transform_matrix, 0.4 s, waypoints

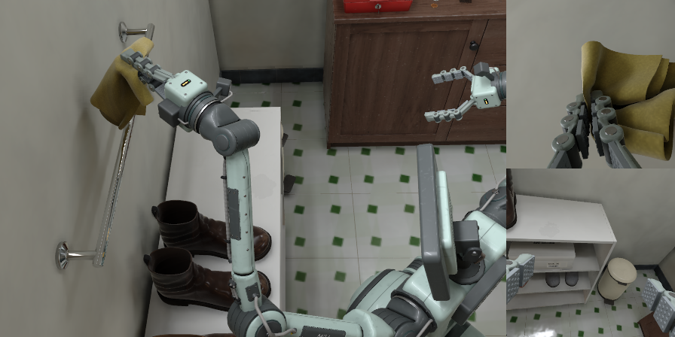R 366 -268 571, 78 40 -48, 48 -88 3, 116. L 623 343 945, 99 8 8, 7 7 -99, 4. Camera -53 632 1562, 47 -36 -81, -68 -73 -7
right matrix: 0.413 0.477 0.776 0.366 0.255 -0.878 0.404 -0.268 0.874 0.031 -0.485 0.571; gripper: 0.116
left matrix: 0.088 0.072 0.993 0.623 -0.994 0.074 0.083 0.343 -0.067 -0.995 0.078 0.945; gripper: 0.004

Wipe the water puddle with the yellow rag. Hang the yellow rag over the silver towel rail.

right matrix: 0.413 0.478 0.775 0.366 0.255 -0.878 0.405 -0.268 0.874 0.031 -0.485 0.571
left matrix: 0.091 0.077 0.993 0.664 -0.994 0.074 0.085 0.391 -0.067 -0.994 0.084 0.940; gripper: 0.005
